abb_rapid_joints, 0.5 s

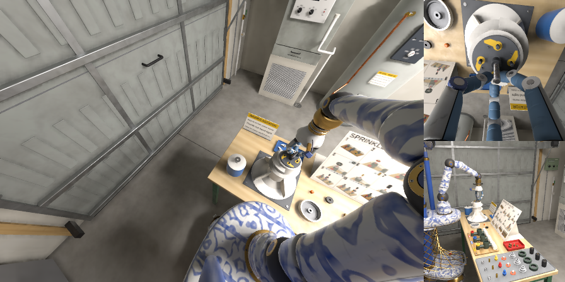R joints 8 11 19 111 -4 59 -53, 447 58 966, 0 0 -100, 43 90 0, 10, tips 0 -12 146, 12 7 146, -11 7 146. Torso joints 470. Base. Camera 0 190 1483, 48 31 -82, 54 -84 0
MoveAbsJ [8.4,10.8,18.7,111.2,-3.8,58.6,-52.6], vmax, fine, tool0;
g_MoveTo 10.1;
Set_thumb [0.0,-11.9,146.3];
Set_index [12.2,7.5,146.0];
Set_middle [-11.1,6.7,146.3];
Set_torso [470.0];
Set_base [0.0,0.0,0.0];

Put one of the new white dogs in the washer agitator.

MoveAbsJ [8.3,11.1,18.7,111.7,-4.0,57.7,-52.4], vmax, fine, tool0;
g_MoveTo 0.0;
Set_thumb [0.0,-8.1,144.6];
Set_index [7.3,4.5,143.9];
Set_middle [-7.1,4.5,144.7];
